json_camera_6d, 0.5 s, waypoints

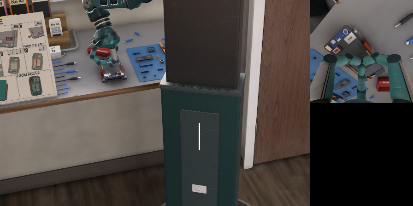R -174 -143 1945, 3 83 56, -57 -45 69, 8, tips 0 -10 135, 12 7 136, -11 7 136. Base. Camera 979, -5 -83 -55
{"arm": {"position": [-0.174, -0.143, 1.945], "rotation": [-0.824, 0.338, -0.455, -0.566, -0.450, 0.691], "gripper": 0.008, "thumb": [0.000, -0.010, 0.135], "index": [0.012, 0.007, 0.136], "middle": [-0.011, 0.007, 0.136]}, "base": [0.000, 0.000, 0.000]}

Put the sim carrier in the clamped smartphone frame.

{"arm": {"position": [-0.183, -0.132, 1.930], "rotation": [-0.930, -0.170, 0.327, 0.366, -0.527, 0.767], "gripper": 0.000, "thumb": [0.000, -0.009, 0.134], "index": [0.007, 0.004, 0.133], "middle": [-0.007, 0.004, 0.133]}, "base": [0.000, 0.000, 0.000]}
